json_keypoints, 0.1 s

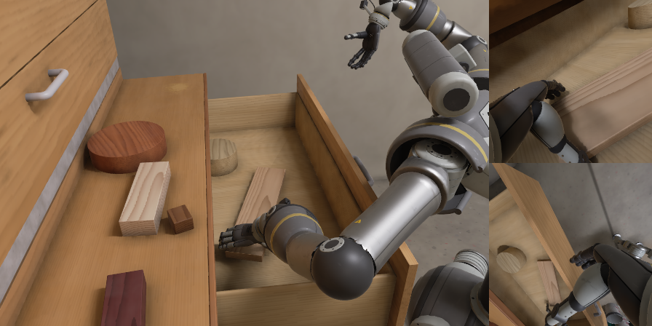R 679 -259 378, 38 88 -29, -13 -26 -96, 81, tips 13 -11 103, 18 85 105, 3 90 105, -10 90 102, -24 88 86. L 629 351 23, 19 -25 -95, -90 -42 -6, 81, tips 12 25 95, 18 -104 95, 3 -104 96, -11 -105 93, -24 -101 75. Camera 77 968 796, 56 -64 -53, -77 -64 -5
{"right": {"points": [633.7, -364.7, 412.1, 685.1, -245.9, 426.0, 672.3, -271.8, 329.6], "thumb": [12.9, -10.8, 103.1], "index": [17.7, 85.4, 105.4], "middle": [3.3, 89.6, 105.4], "ring": [-10.3, 90.3, 101.8], "little": [-23.8, 87.7, 85.8]}, "left": {"points": [606.1, 381.1, 137.2, 583.1, 329.5, 20.0, 673.9, 372.3, 26.5], "thumb": [12.4, 25.3, 94.8], "index": [17.8, -104.0, 95.0], "middle": [3.0, -103.8, 96.1], "ring": [-10.6, -105.0, 92.8], "little": [-24.4, -100.9, 74.9]}}

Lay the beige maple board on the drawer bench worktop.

{"right": {"points": [633.5, -364.8, 412.5, 684.9, -246.1, 426.4, 672.2, -271.9, 330.0], "thumb": [12.8, -10.3, 103.7], "index": [18.1, 88.7, 104.4], "middle": [3.4, 89.8, 105.6], "ring": [-10.3, 90.3, 101.7], "little": [-23.7, 87.7, 85.9]}, "left": {"points": [616.3, 360.1, 154.4, 591.3, 312.4, 35.9, 682.3, 354.9, 42.3], "thumb": [12.4, 25.2, 94.9], "index": [17.8, -104.2, 95.0], "middle": [3.0, -103.9, 96.0], "ring": [-10.6, -104.5, 93.3], "little": [-23.8, -101.2, 74.8]}}
